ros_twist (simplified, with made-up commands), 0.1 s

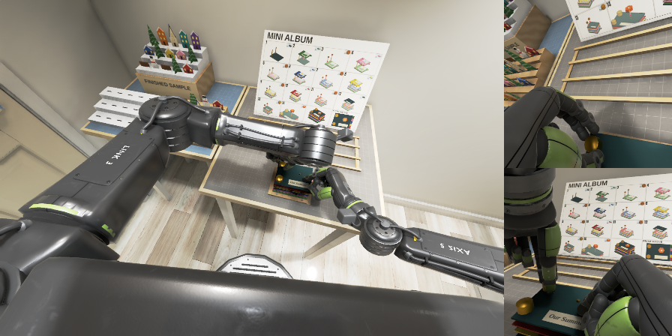R 378 -135 64, 38 65 -65, 91 -17 37, 0, tips 21 44 80, 17 48 125, 6 44 74, -10 40 66, -22 39 60. L 430 -66 73, 0 -1 -100, -87 -49 0, 17, tips 15 -31 124, 24 -63 125, 6 -63 125, -10 -40 66, -21 -39 59. Base. Head 5 57. Camera 91 1 547, 55 5 -83, 9 -100 0

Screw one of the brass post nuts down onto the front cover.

right_twist: {linear: {x: -0.001, y: 0.004, z: 0.001}, angular: {x: 0.00, y: 0.00, z: 0.00}}
right_gripper: {position: 0.000}
right_thumb: {thumb_x: 0.000, thumb_y: 0.000, thumb_z: 0.000}
right_index: {index_x: 0.000, index_y: 0.000, index_z: 0.000}
right_middle: {middle_x: 0.000, middle_y: 0.000, middle_z: 0.000}
right_ring: {ring_x: 0.000, ring_y: 0.000, ring_z: 0.000}
right_little: {little_x: 0.000, little_y: 0.000, little_z: 0.000}
left_twist: {linear: {x: 0.000, y: 0.000, z: 0.000}, angular: {x: -0.03, y: 0.00, z: -2.10}}
left_gripper: {position: 0.002}
left_thumb: {thumb_x: 0.000, thumb_y: -0.013, thumb_z: -0.003}
left_index: {index_x: 0.000, index_y: 0.000, index_z: 0.000}
left_middle: {middle_x: 0.000, middle_y: 0.000, middle_z: 0.000}
left_ring: {ring_x: 0.000, ring_y: 0.000, ring_z: 0.000}
left_little: {little_x: 0.000, little_y: 0.000, little_z: 0.000}
cmd_vel: {linear: {x: 0.000, y: 0.000}, angular: {z: 0.00}}
head: {pan: 0.00, tilt: 0.00}
